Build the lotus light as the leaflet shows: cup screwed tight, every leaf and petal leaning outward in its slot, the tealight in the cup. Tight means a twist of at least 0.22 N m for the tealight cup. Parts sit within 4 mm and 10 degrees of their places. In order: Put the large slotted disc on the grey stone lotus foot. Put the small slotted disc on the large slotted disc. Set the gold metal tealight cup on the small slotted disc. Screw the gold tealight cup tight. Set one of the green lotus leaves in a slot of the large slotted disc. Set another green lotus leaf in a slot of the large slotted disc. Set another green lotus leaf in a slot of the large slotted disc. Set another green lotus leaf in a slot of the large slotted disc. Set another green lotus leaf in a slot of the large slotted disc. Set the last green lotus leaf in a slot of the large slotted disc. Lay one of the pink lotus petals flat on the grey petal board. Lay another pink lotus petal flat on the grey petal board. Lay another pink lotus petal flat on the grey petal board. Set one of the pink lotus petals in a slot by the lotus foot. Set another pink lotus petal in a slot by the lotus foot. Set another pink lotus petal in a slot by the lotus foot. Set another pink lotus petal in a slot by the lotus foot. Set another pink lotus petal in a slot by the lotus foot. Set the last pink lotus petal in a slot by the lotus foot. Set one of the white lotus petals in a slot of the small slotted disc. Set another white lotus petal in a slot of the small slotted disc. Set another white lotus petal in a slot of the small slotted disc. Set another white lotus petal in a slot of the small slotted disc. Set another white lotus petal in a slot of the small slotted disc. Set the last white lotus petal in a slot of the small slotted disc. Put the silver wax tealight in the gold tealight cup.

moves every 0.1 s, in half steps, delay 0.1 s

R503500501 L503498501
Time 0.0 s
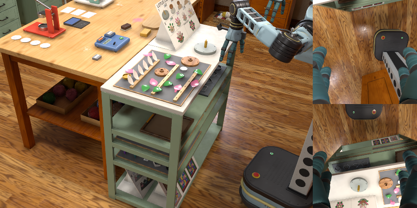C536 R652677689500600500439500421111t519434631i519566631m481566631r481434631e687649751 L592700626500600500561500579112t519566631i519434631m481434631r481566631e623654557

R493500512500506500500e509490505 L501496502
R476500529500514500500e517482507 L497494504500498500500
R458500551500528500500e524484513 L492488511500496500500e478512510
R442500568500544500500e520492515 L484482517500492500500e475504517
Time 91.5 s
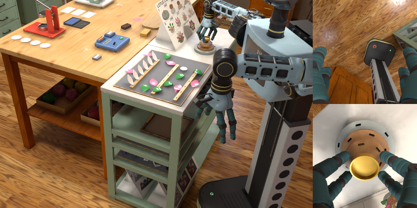C536 R584744757500600501415501448043t519470631i519530631m481530631r481470631e632690698 L550681475500600500453500588112t519566631i519434631m481434631r481566631e626631470

R496446491500498500500t500495500i500504500m500504500r500495500
R482442467500482500500
R464460439498464501500
R451480417498444501500r500498500
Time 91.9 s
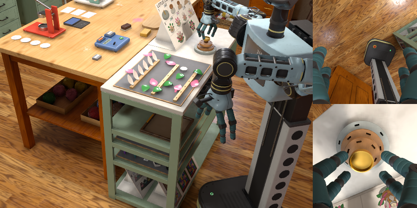C536 R581736753500600501419501442050t519466631i519533631m481533631r481466631e634687698 L550681475500600500453500588112t519566631i519434631m481434631r481566631e626631470

R444492407497432504500e517486494
R444500405497422504500
R444502407495416504500
R446502410495412504500
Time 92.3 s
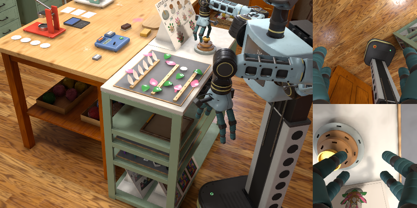C536 R572735739499600501448500415051t519466631i519534631m481534631r481466631e636685697 L550681475500600500453500588112t519566631i519434631m481434631r481566631e626631470

R450502413496410506500e498500501
R452502419498410505500e496502502
R453502420498408505500e493504503
R454502422501408506500e487502506
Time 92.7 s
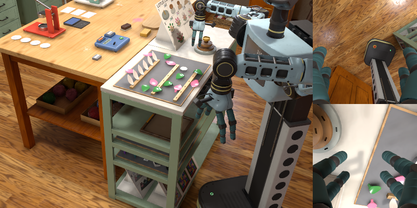C536 R564736726497600499495499400051t519466631i519534631m481534631r481466631e636685697 L550681475500600500453500588112t519566631i519434631m481434631r481566631e626631470

R455502424501408506500e484502508
R457500428501408506500e486498509
R457500428501406506500e481498511
R457500429502406508500e481496511
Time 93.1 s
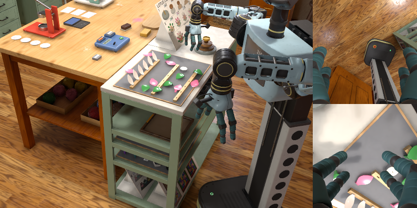C536 R556736714495600498545500411051t519466631i519534631m481534631r481466631e633684698 L550681475500600500453500588112t519566631i519434631m481434631r481566631e626631470

R459502429502406508500e477500511
R460502430502406508500e475498512
R461502432502406508500e473498513
R459500433504406509500e469496515
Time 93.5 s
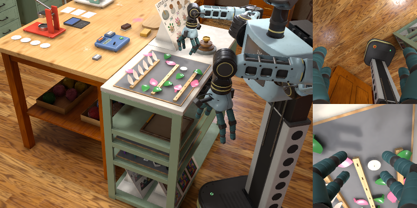C536 R549736703493600496584504446051t519466631i519534631m481534631r481466631e629684701 L550681475500600500453500588112t519566631i519434631m481434631r481566631e626631470

R459500433505406511500e467496514
R461500432505406511500e465494515
R460500430505406511500e460494515
R461500432505408511500e456494514
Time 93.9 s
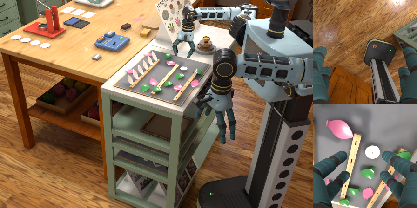C536 R542737692490599494599510496051t519466631i519534631m481534631r481466631e623683703 L550681475500600500453500588112t519566631i519434631m481434631r481566631e626631470

R460500430505408511500e451492514
R460500430508408512500e449492513
R460500430508408512500e446492512
R460500430508408512500e443492512
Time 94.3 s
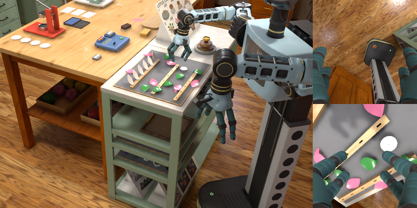C536 R535737681488599493587514547051t519466631i519534631m481534631r481466631e615682706 L550681475500600500453500588112t519566631i519434631m481434631r481566631e626631470

R459500429508408512500
R457500429509408514500
R457502428509408514500
R456502426509410514500
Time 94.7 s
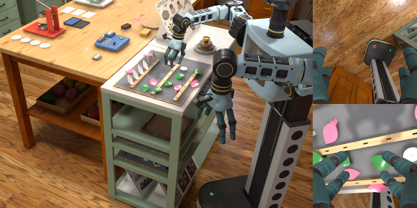C536 R527737669486599491552515584052t519466631i519534631m481534631r481466631e604679707 L550681475500600500453500588112t519566631i519434631m481434631r481566631e626631469

R454502422511412513500
R453500420511414513500
R451500417511414515500
R451500415511418515500
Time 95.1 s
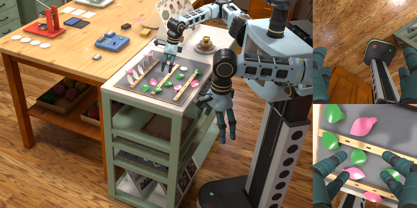C536 R519738657484598490505511599052t519466631i519534631m481534631r481466631e590676706 L550681475500600500453500588112t519566631i519434631m481434631r481566631e626631469

R451502415509422514500
R451500417508430512500
R454500422507438510500
R457504429507450510500
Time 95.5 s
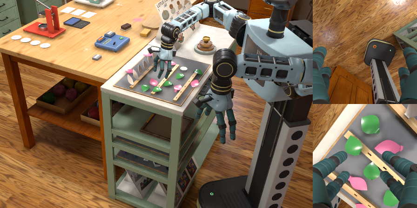C536 R511738643483598489464504593051t519466631i519534631m481534631r481466631e575673702 L550681475500600500453500588112t519566631i519434631m481434631r481566631e626631469

R464510439506462508500e433484466 Le498500501
R476522458503476505500
R486530476
R496526491
